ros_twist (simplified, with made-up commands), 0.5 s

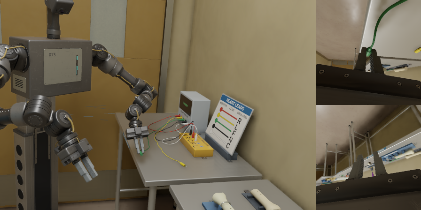R 681 -280 174, 62 18 -76, -28 96 0, 24. L 493 196 61, 57 -28 -78, 57 81 13, 11. Base. Camera 1401 -897 688, -58 77 -26, 78 62 9

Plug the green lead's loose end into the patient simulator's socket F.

right_twist: {linear: {x: 0.000, y: 0.000, z: 0.000}, angular: {x: 0.00, y: 0.00, z: 0.00}}
right_gripper: {position: 0.024}
left_twist: {linear: {x: -0.004, y: 0.097, z: 0.089}, angular: {x: 0.50, y: -0.26, z: -0.33}}
left_gripper: {position: 0.000}
cmd_vel: {linear: {x: 0.000, y: 0.000}, angular: {z: 0.000}}
